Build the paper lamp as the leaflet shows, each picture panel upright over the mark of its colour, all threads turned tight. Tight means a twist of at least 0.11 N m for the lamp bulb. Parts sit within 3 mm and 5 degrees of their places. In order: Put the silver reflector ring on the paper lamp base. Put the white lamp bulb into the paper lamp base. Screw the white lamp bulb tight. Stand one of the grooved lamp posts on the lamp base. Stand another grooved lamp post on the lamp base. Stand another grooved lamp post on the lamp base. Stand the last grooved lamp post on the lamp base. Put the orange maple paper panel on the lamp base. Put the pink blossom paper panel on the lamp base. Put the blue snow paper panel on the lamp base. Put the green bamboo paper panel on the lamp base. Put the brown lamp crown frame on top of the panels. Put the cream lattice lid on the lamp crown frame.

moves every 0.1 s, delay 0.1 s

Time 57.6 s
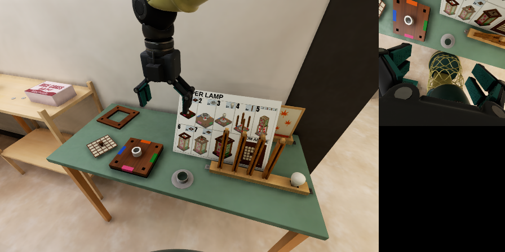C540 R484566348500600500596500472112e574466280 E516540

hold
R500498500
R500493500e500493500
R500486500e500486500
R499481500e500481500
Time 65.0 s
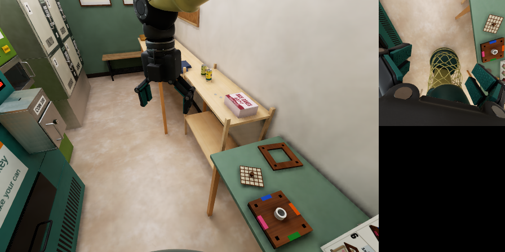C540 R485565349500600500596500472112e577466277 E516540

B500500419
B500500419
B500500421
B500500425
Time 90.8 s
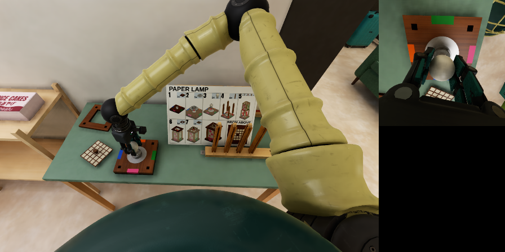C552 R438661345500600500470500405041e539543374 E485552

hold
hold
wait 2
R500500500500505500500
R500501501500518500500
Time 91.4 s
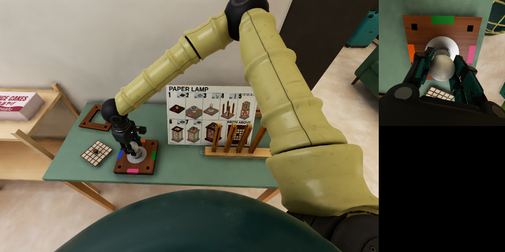C552 R438661345500600500467500405041e539543374 E485552

R500502501501530500500
R500502500501534500500
R500502501500535500500
R500502501500536499500
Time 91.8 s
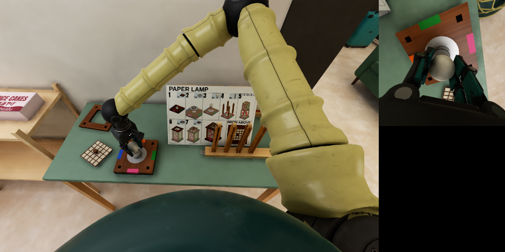C552 R438661345500600500428499431041e537539372 E485552

R500502500501536499500
R500502500501535500500
R500502501500535500500
R500501501500535499500
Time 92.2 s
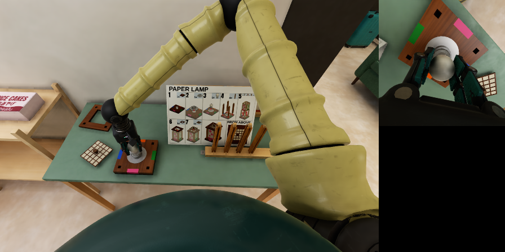C552 R438661346499600500403499477041e534534371 E485552

R500501501500535499500
R500502501500536499500
R500502501501536499500
R500502501501535499500
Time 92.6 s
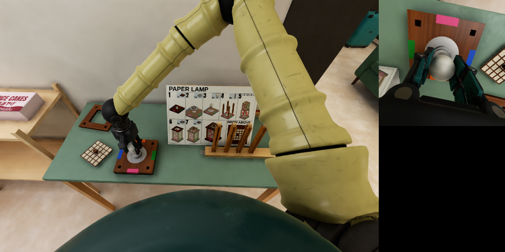C552 R438661346499600500405499530041e530529368 E485552

R500501501500535499500
R500501501500535500500
R500501501500535499500
R500502501500535499500
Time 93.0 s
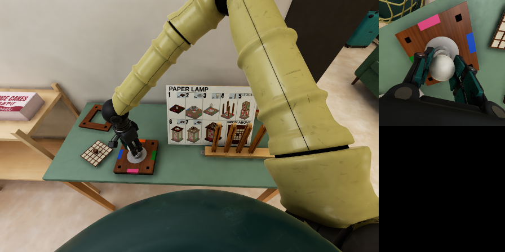C552 R438661345499600500433500574041e526523364 E485552

R500502501500535499500
R500501501500535499500
R500501501500536499500
R500502501500536500500
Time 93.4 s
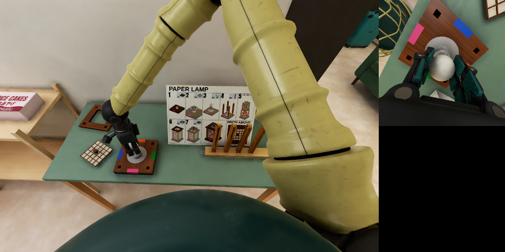C552 R438661345500600500479500598041e520516360 E485552

R500502501500535500500
R500502501500535499500
R500501501500535499500
R500502501500535500500
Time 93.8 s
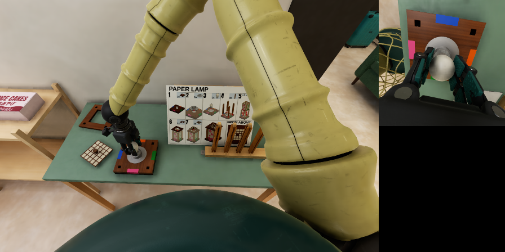C552 R438662345500600500531500595041e513510354 E485552

R500502501500535500500
R500501501500536499500
R500501501501536499500
R500502502501535499500
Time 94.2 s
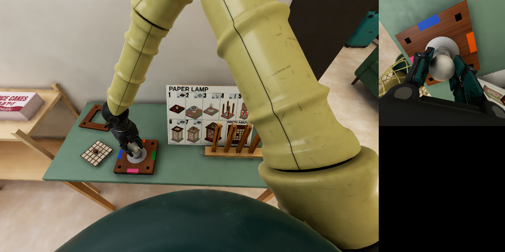C552 R438662345500600499575501566041e505504346 E485552

R500501502501535499500
R500501502501535499500
R500502502501536499500
R500502502501535499500
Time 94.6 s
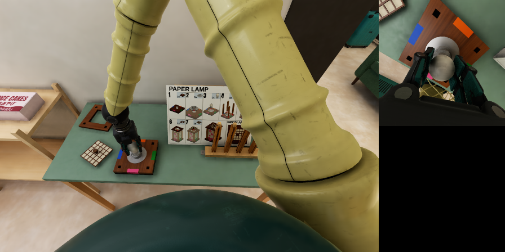C552 R438662345499600499598501519041e496499338 E485552

R500501502501535499500
R500501502501536499500
R500502502501536499500e484497484
R500501502500535499500e491499492
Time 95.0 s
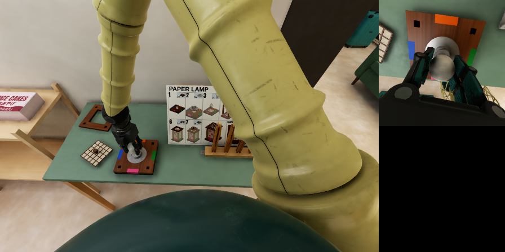C552 R438662345499600500594501467041e489496330 E485552

R500501502500532499500e496500497
R500501502500520499500
hold
hold
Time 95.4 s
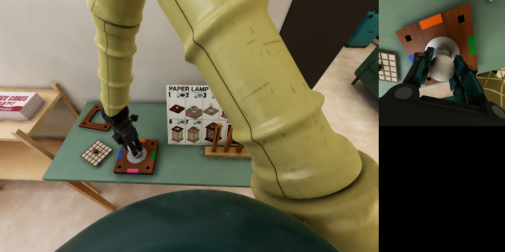C552 R438662345500600500580501440041e488496329 E485552

R500500500500500500500
hold
hold
hold
R500501501500496500514
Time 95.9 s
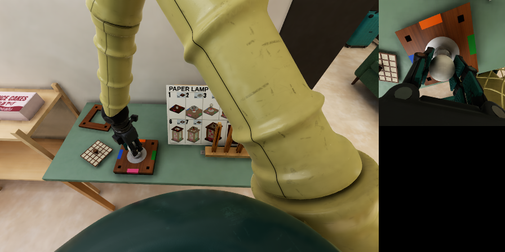C552 R438662345500600500580501440041e488496328 E485552

R500501502500489499500
R500501502500472499500
R500501500499455500500e522508524
R501500500499448500500e528511530
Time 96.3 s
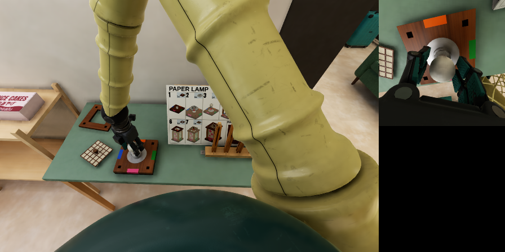C552 R438662346500600500594500466055e493498334 E485552

R501500500500446500500
R500500500500446501500e528515528
R499501499500446500500
R500501499500446500500e529520528
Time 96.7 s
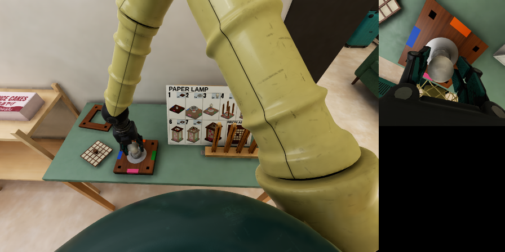C552 R438662346500600500589500546055e505504346 E485552

R500500499500446500500
R500500500499447500500
R499500500499446500500e525522523
R500501500500446500500
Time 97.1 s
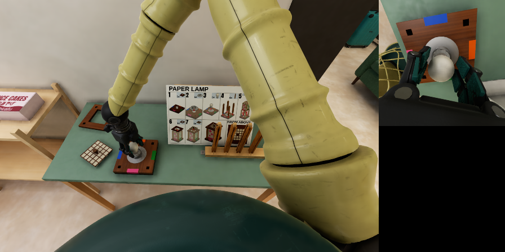C552 R438662346500600500527500596055e516513357 E485552

R500501500500446500500e520520517
R500500499500446500500
R500500499500446501500e517519514
R500500499499447501500
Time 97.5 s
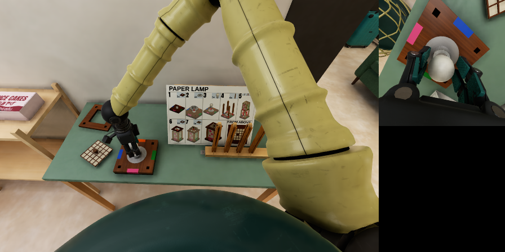C552 R438662346500600500448500586055e524521363 E485552

R500501500499448500500e513517511
R500501500500449500500e511516509
R499500500500449500500e511515508
R500500499500448500500
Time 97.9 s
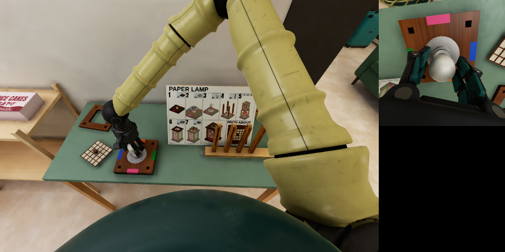C552 R438662346500600500403500524055e529529368 E485552

R500500499500448500500e508512506
R500500500500448500500
R500500500500449500500e509513506
R499500500500451501500
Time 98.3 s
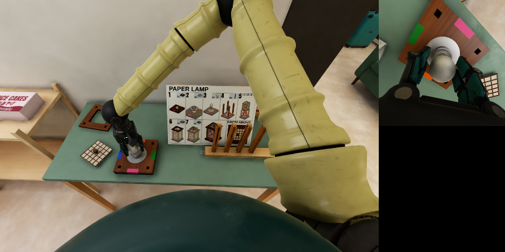C552 R438662346500600500415500448055e533533370 E485552

R500500500499454500500e508510505
R500500500500468500500
R500500499500486500500
hold
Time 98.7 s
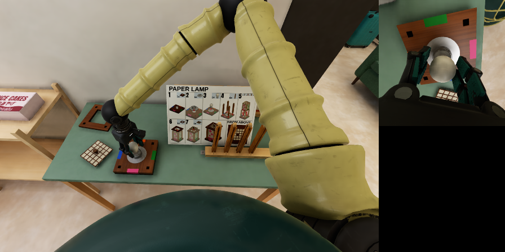C552 R438662346500600500456500410055e534536371 E485552

hold
R500500500500501500481
R500500501500504500500
R499500500500511500500
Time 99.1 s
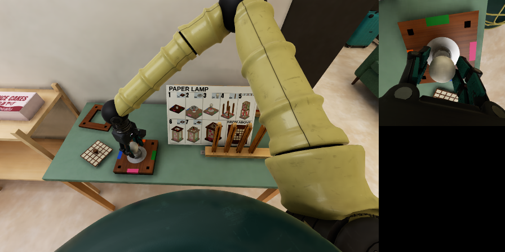C552 R438662346500600500454500411055e534536371 E485552

R499500500500527500500e497496498
R500500500500543500500e496493497
R500500500500550500500e494491496
R500500499501551500500e493489495
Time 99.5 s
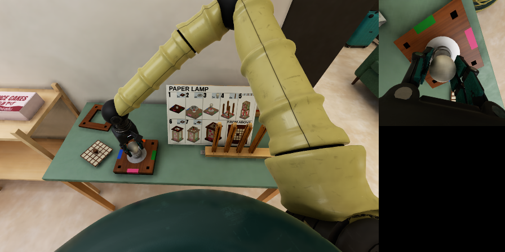C552 R438662346500600500414500449041e532533370 E485552

R501500500501552500500
R500500500500552499500e491488494
R500500500500551499500
R500500500500551500500e489485492
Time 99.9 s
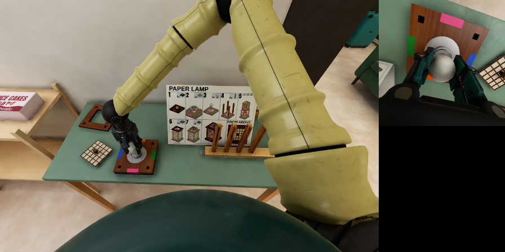C552 R438662346500600500403500524041e529528367 E485552

R500500500501552499500e488487492
R500500500501552499500
R500500500500552500500e486484489
R499500500500553500500e486484489
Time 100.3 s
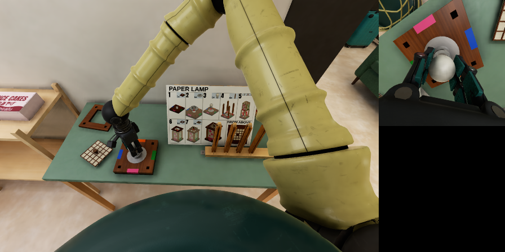C552 R438663345499600500449500586041e524521363 E485552

R499500500500554499500
R499500501500554499500e481482485
R499500501500554499500
R499500501500555500500e478480481
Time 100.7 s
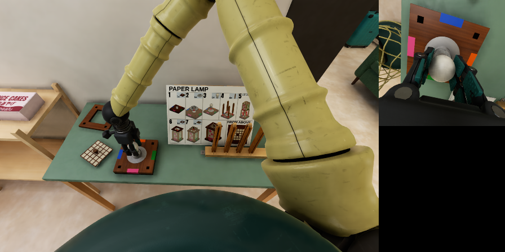C552 R438663345500600500527500596041e516513357 E485552

R499499501500554500500
R499499502501554499500e475480477
R499499502501555499500
R500499502501554499500
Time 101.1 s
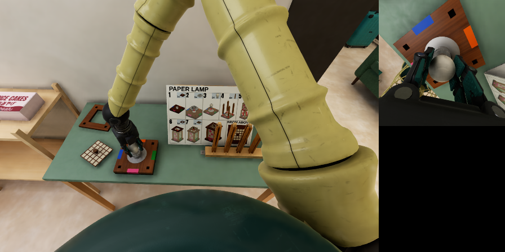C552 R438663345500600499589501545041e505505347 E485552

R500499502501554499500e471483471
R500499502501554499500
R500499502501552499500
R500499503501549499500
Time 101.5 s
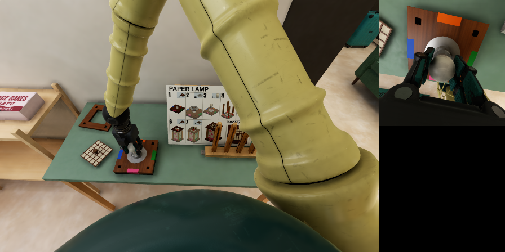C552 R438663345499600500595501468041e493499335 E485552

R500499503500536499500e484494483
R501498503500517499500
hold
hold
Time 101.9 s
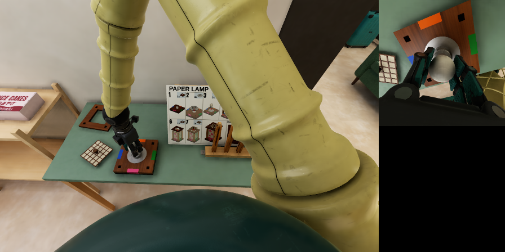C552 R438663345499600500579501438041e489497330 E485552

R500500500500500500500
hold
hold
hold
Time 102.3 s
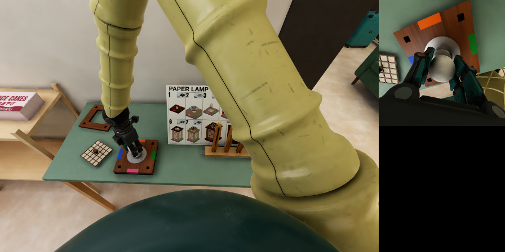C552 R438663345499600500578501438041e488497330 E485552

R501499501500495500515
R501499502500488499500
R501499502500471499500
R500500500500455500500e522509524
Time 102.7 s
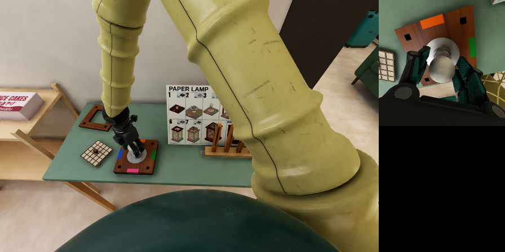C552 R438663346500600500590500457056e491498333 E485552

R500500499500447500500
R500500500500446500500
R499500499499446500500e529517529
R499500500500446500500e531520530
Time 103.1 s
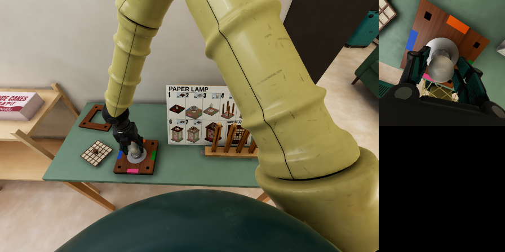C552 R438663346500600500593500535056e503503345 E485552

R501501501500446500500
R501501500500446500500
R500500499500446500500e524521523
R499500499500446500500
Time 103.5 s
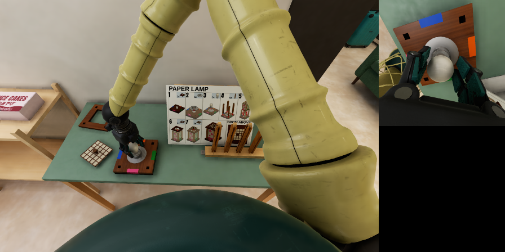C552 R438663346500600500537500593056e515512356 E485552

R500501500499447500500e522521519
R500501500499447500500
R500500499500447500500e517519514
R500499499500447500500
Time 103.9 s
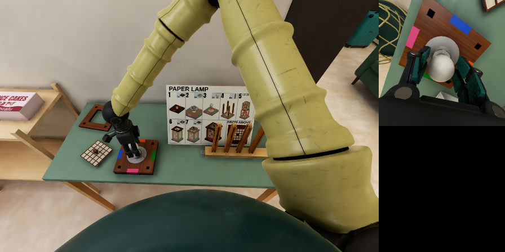C552 R438663346500600500459500591056e523521363 E485552

R500500499500448500500e514517511
R499500500500449501500
R500501499499449500500e512515509
R500500500500449500500
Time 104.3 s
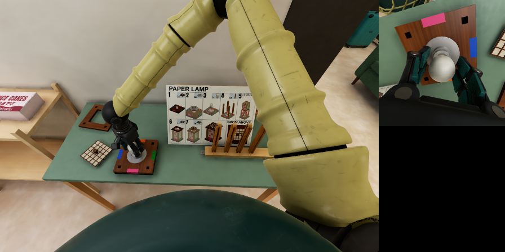C552 R438663346500600500407500536056e528528367 E485552

R500501500500449500500e509513507
R499500500500448500500
R500500500500448500500e509513506
R500500499500448500500
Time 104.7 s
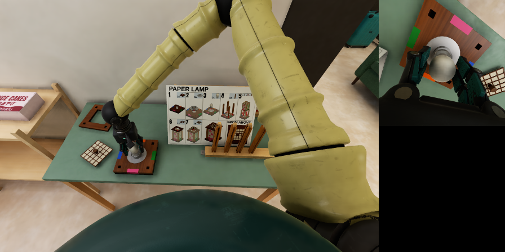C552 R438663346500600500409500459056e532533370 E485552

R500500500499453500500e508510505
R500500500499460500500
R500500500500472500500e505506503
R500500499500487500500
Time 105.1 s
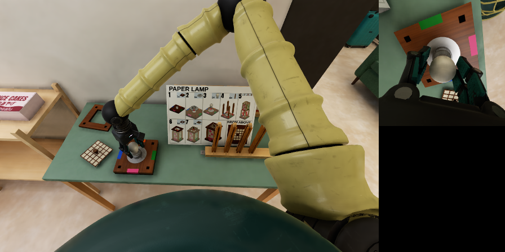C552 R438663346500600500447500415056e534537371 E485552

hold
hold
hold
R500499500500504500481
R500499500500511500500
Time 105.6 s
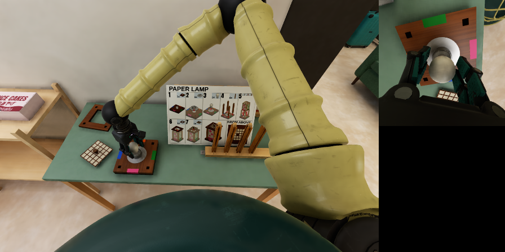C552 R438663345500600500449500414055e534537371 E485552

R499500500501527500500e497495498
R500501501501543500500
R500501501500551500500e494491496
R500501501500552500495
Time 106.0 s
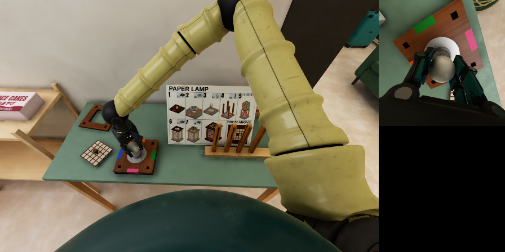C552 R438663345500600500415500447041e532534370 E485552

R500500501501552500500e491488494
R500500501501552499500
R500500501500552500500e490488493
R500500501500552499500e490487493
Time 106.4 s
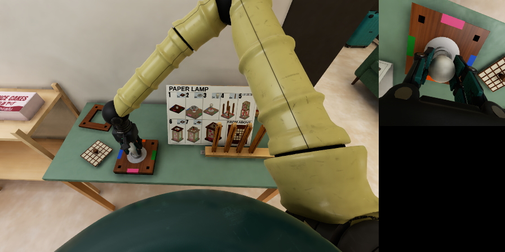C552 R438663345500600500402500522041e529528367 E485552

R500500501500552499500e488486492
R500500501501553499500e487485491
R500500501501553499500
R500500501500554499500e485483488
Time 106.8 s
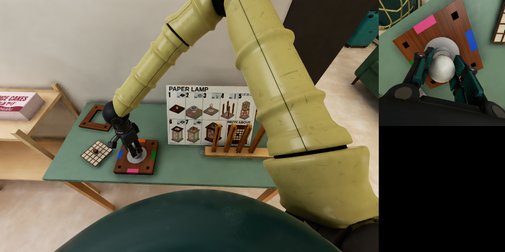C552 R438663345500600500447500585041e523522364 E485552

R500500501500554499500
R501500501500554499500e482481485
R501500501500555499500
R500500501500555499500e479481482
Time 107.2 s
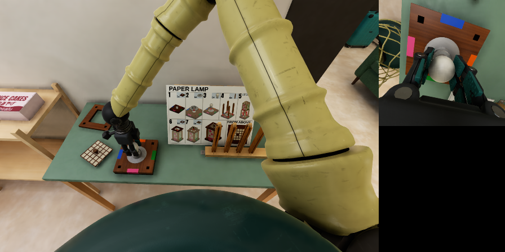C552 R438663345500600500525500597041e515514357 E485552

R500500501500555499500
R500500501500555500500e476480477
R500500501501554500500
R500499501501555499500e473482474
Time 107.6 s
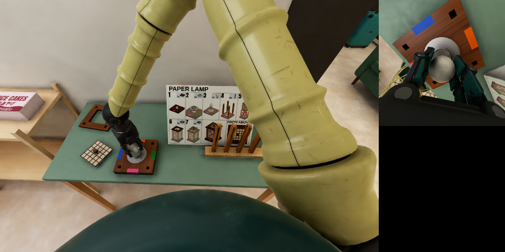C552 R438663345500600500588501548041e505505347 E485552

R500499501501555499500
R500499501501554499500
R500499501501549499500
R500499501501541499500e480491479
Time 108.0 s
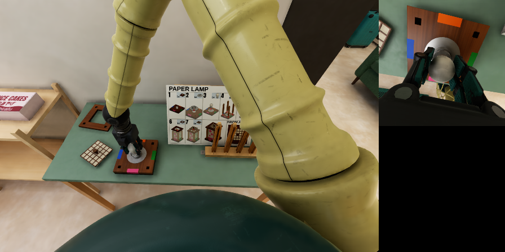C552 R438664345499600500595501469041e493499336 E485552

R500499502500528499500
R500499502500513499500
hold
hold
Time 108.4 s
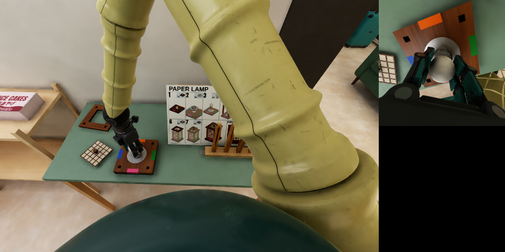C552 R438664345499600500579500439041e490498333 E485552

R500500500500500500500
hold
hold
hold
R500499501500495500515
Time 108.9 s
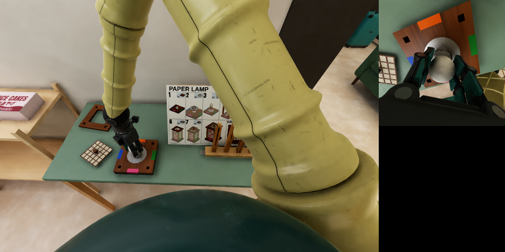C552 R438664345499600500579501439041e490498333 E485552

R500499501500488499500
R500499501500471499500
R500500500500455500500e524510524
R500500500500448500500
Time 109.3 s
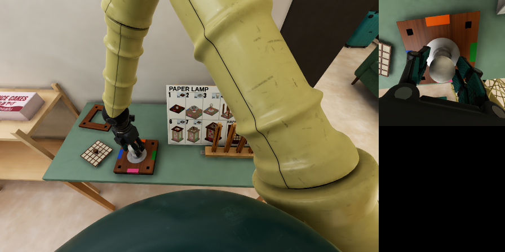C552 R438663346500600500597500476056e496500338 E485552

R501501500499446500500
R500500499499446500500e530518530
R500500499500446500500
R500500500500446500500e526520525
